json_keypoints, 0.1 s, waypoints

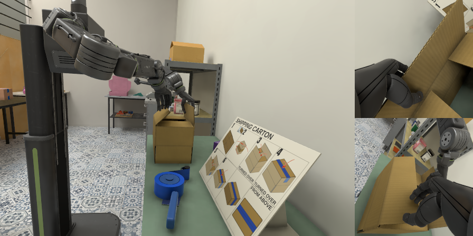R 438 -80 1032, 12 2 -99, 40 91 7, 30, tips 12 18 105, 18 61 106, 3 61 105, -11 62 103, -23 62 92. L 592 79 990, -1 0 -100, -96 29 1, 13, tips 13 -25 103, 17 -62 105, 4 -40 104, -11 -49 102, -23 -51 92. Base. Camera 401 -973 1165, 12 97 -20, 99 -11 6
{"right": {"points": [423.5, -82.1, 1151.3, 427.9, -102.6, 1030.5, 448.0, -56.7, 1033.9], "thumb": [12.4, 18.2, 104.6], "index": [17.9, 61.0, 105.6], "middle": [3.4, 61.1, 105.0], "ring": [-10.7, 61.5, 102.6], "little": [-23.1, 62.4, 92.0]}, "left": {"points": [592.5, 78.5, 1110.0, 576.0, 83.4, 990.1, 607.4, 73.7, 989.9], "thumb": [13.1, -25.4, 103.0], "index": [17.3, -61.8, 104.7], "middle": [3.6, -39.9, 103.8], "ring": [-10.6, -49.1, 102.3], "little": [-22.8, -50.8, 91.7]}, "base": [0.0, 0.0, 0.000]}

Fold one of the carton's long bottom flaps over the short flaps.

{"right": {"points": [421.9, -81.8, 1150.5, 428.1, -102.2, 1029.7, 447.9, -56.4, 1033.4], "thumb": [12.3, 17.7, 104.8], "index": [17.2, 62.1, 105.5], "middle": [3.5, 60.9, 105.7], "ring": [-10.2, 63.1, 103.0]}, "left": {"points": [606.9, 74.8, 1110.0, 598.0, 78.3, 989.9, 616.7, 71.2, 990.0], "thumb": [14.2, -35.2, 100.7], "index": [17.3, -55.0, 103.5], "middle": [3.6, -34.4, 102.7], "ring": [-10.5, -45.0, 102.3], "little": [-23.6, -47.8, 91.7]}, "base": [0.3, 0.3, 0.000]}
